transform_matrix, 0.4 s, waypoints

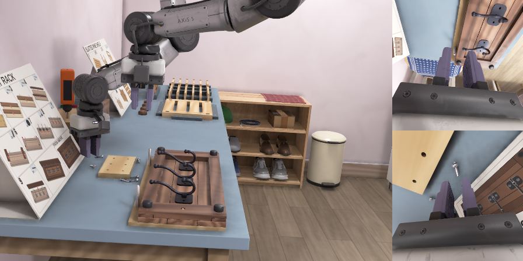R 176 -17 43, 0 0 -100, 73 69 0, 17. L 20 150 220, 0 0 -100, -100 0 0, 22. Base. Camera -96 1296 462, -1 -97 -25, -100 0 6
right matrix: -0.686 0.728 0.000 0.176 0.728 0.686 -0.001 -0.017 -0.001 0.000 -1.000 0.043; gripper: 0.017
left matrix: -0.004 -1.000 0.004 0.020 -1.000 0.004 0.001 0.150 -0.001 -0.004 -1.000 0.220; gripper: 0.022
base: 0.000 0.000 0.000

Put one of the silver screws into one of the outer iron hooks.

right matrix: -0.686 0.728 0.001 0.175 0.728 0.686 0.000 -0.017 -0.001 0.001 -1.000 0.013
left matrix: -0.006 -1.000 0.004 0.020 -1.000 0.006 0.001 0.150 -0.001 -0.004 -1.000 0.220
